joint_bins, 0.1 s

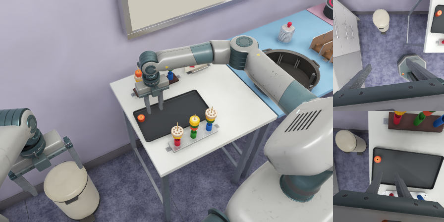R joints 90 16 -93 79 -89 88 77, 671 -35 104, -1 0 -100, -23 -97 0, 44. L joints -22 128 23 112 122 -75 33, 496 416 295, 0 0 -100, 0 -100 0, 128. Torso joints 669. Base. Camera 20 338 1014, 52 -35 -78, -59 -81 -3

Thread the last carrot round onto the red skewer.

125 119 127 111 127 125 119 88 128 128 128 128 128 128 128 255 128 128 128 128
